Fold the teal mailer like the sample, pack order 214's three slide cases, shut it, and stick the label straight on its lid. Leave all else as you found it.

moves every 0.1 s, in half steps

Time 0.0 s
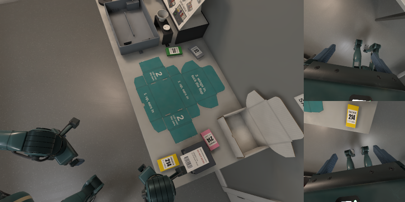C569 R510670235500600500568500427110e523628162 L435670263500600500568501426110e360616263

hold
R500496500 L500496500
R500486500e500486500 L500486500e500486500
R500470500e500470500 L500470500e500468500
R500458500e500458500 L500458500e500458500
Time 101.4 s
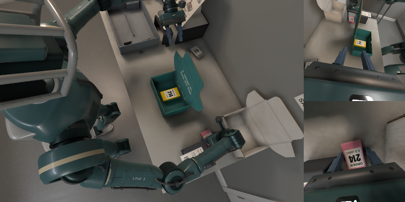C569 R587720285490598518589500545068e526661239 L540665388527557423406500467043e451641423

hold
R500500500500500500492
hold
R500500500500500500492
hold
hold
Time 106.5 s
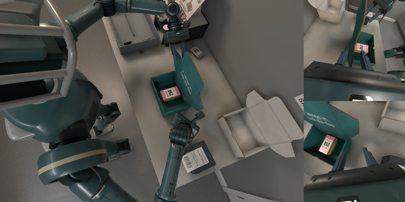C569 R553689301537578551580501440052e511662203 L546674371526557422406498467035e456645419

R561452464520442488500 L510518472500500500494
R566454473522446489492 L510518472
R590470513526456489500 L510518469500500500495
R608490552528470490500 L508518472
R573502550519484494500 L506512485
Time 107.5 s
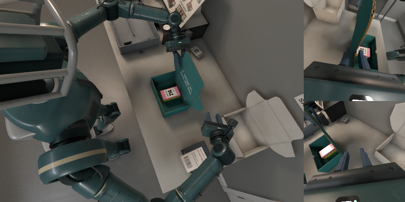C569 R578680304515557581598500482033e515663209 L549679363526557422406498467024e460648417

R499500502500500500500
hold
hold
hold
L499500502
hold
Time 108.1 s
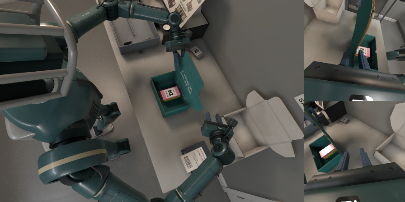C569 R578680304515557581598500482033e515663210 L549679363526557422406498467024e460648417

hold
hold
R495500518500494500504 L501500498501500498488
R489500535500488500507 L499500497501500498476
R488500541500486500500 L498502499501500498500
R485500537500486500510
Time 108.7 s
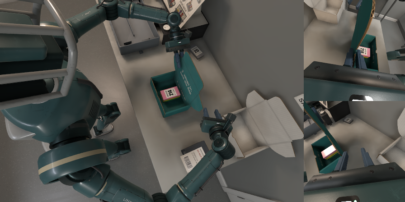C569 R576680309510557581599500487040e517664214 L548679363527558423406499467010e459648417

R464500522500478500500
R444500507500468500507
R436500514502460501500e503500506
R439500531504458500500e510504523
R445502548508464502500 L503500499e499492502
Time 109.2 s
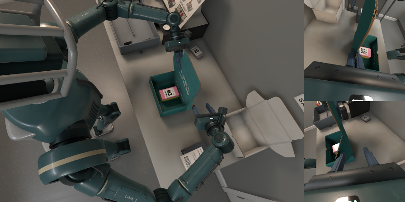C569 R563680315485556582598500518055e519665218 L548679363526558423405500468002e459648417

R454502557512474504500
R463502562513482505500
R468502565516488504500
R474502568518496505500
R478502563517500507486
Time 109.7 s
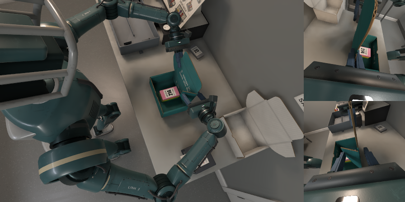C569 R553680330470544585594500533056e520671229 L548679363527558423406499467002e459647417

R489500542512498504500
R502500517506498501473
R508500502502496501500
R509500500500496500477
R509502500498496499500
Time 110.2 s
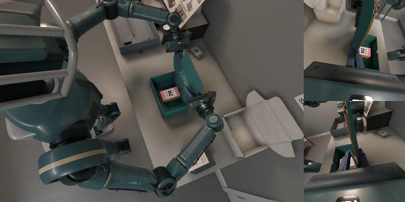C569 R553680336467539586593500536020e520673235 L548679362527558423406500467002e459647417

R506502501498496499490 L501500503500500500500
R506502501500496500493 L501500503
R506502501500496500494
R504502500500498500495
R503502499500498500495
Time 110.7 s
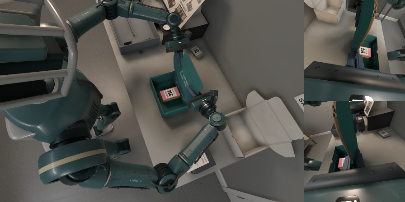C569 R554680337464539585592500539010e521672238 L548679362527558423406500466002e459647417

hold
hold
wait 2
L500500500500500500531
hold
hold
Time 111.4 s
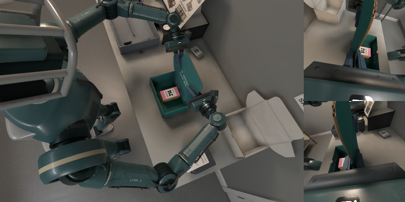C569 R554680337463539585592500540010e521672238 L548679362528558423406500466010e459647417

L500500500
hold
hold
L491500525
R501504498 L475498568504502502500
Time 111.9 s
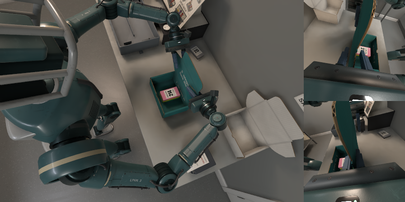C569 R554680337463539585592500540010e521672238 L548679364527558423406500466033e458647418

L465496601506500501500
R500506500 L463494609506500501500e461482527
L473496594505500503496e476484517
R500508500 L490496567
L511500540502500501486
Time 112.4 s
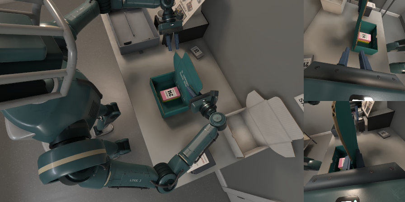C569 R554680337463538585592500540010e521672238 L540678389526562426406500466029e451645423

L534502522504500502500
L539502503505502503489
L531504480
L519506465503500499497
L514506456503498499500
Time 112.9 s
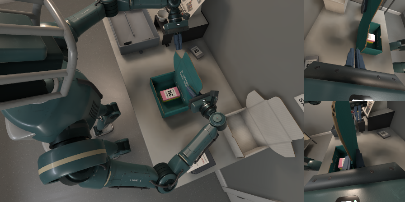C569 R554680337463538585592500540010e521672238 L547679389525564427405500467005e459644418

L495504461
L466502475e464496526
L448500484
L447500477
R503508499 L454502462
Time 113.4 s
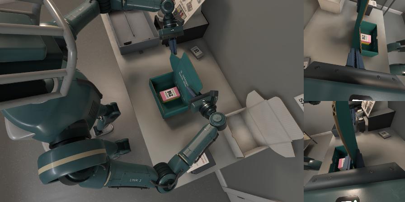C569 R554680337462538584591500541010e521672238 L539679380527564428406501466003e450644424

L468502449499502502500
L485502442
R504508500498504499500 L503502438e514494494
R495510497501502489500 L502506449e512496495
R480512494507502470500 L486514466
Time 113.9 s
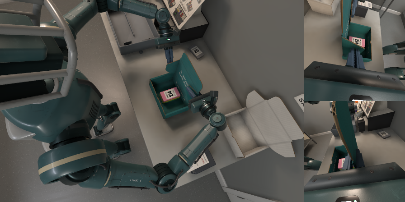C569 R554680336464538585592497540010e521672237 L535680366525564428406500467003e448644424

R469516490512502456500e475520444 L471522482
R467520490513500453500 L468526488
R467524490513500453500 L472530490
R469526490513500453500 L476532490
R471530491512500452500 L478534491
